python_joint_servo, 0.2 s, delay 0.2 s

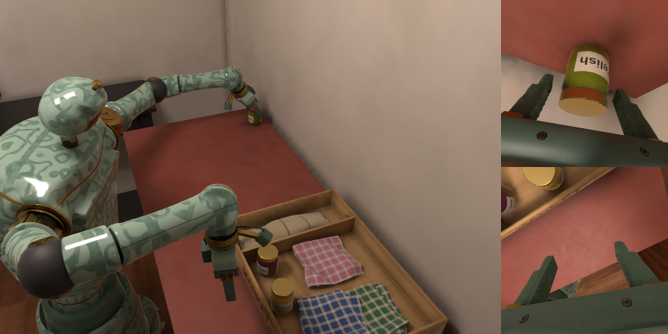R joints 152 43 -129 95 -92 99 1, 548 -282 184, 7 -1 -100, 14 -99 2, 74. L joints 84 78 -64 70 92 -79 51, 567 679 59, 42 30 -85, -58 81 0, 78. Torso joints 200. Base. Camera 622 -842 906, -4 80 -60, 100 4 -1
right.servo_j([2.647, 0.756, -2.253, 1.654, -1.602, 1.725, 0.010])
right.gripper.move(0.074)
left.servo_j([1.473, 1.366, -1.111, 1.227, 1.605, -1.372, 0.892])
left.gripper.move(0.078)
torso.move(0.200)
base.move(0.000, 0.000, 0.000)

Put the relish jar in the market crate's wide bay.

right.servo_j([2.648, 0.757, -2.253, 1.655, -1.602, 1.725, 0.010])
left.servo_j([1.449, 1.336, -1.115, 1.171, 1.586, -1.320, 0.855])
